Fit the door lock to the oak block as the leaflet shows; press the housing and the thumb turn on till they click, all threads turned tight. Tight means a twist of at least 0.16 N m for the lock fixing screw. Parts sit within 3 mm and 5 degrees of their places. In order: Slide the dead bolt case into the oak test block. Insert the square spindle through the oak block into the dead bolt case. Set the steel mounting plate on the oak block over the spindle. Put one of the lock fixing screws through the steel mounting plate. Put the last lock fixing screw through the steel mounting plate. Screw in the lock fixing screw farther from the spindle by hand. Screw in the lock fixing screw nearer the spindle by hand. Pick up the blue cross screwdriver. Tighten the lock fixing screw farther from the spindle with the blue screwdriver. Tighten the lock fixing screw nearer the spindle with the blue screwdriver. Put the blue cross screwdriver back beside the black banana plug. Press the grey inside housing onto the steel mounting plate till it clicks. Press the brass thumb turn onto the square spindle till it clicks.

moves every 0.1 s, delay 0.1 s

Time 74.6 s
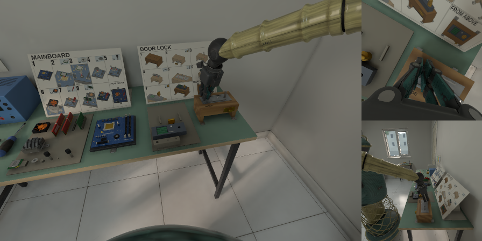C542 R533606415491596525594500534008e609500318

R505500499499551499500e441466494
R505500498500549499500e441471495
R503500498500531499500e462483497
R500500498500512500500
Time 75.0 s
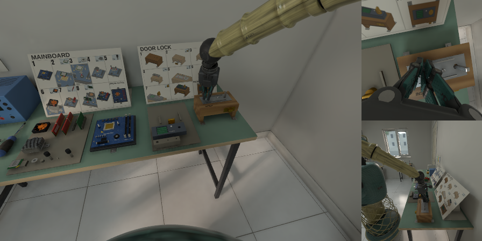C542 R536606415509596525594500466008e587486316

hold
hold
hold
R502500497499525500500
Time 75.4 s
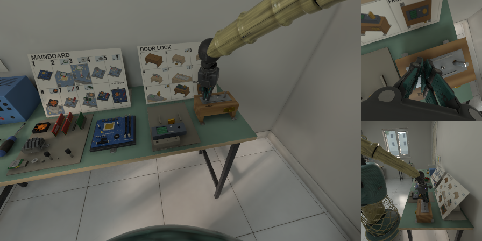C542 R536606415510596525592500462008e583485315

R505500496499550500500
R504500494499560499500
R503500493500560498500e444497503
R501500492500561499500e449501504
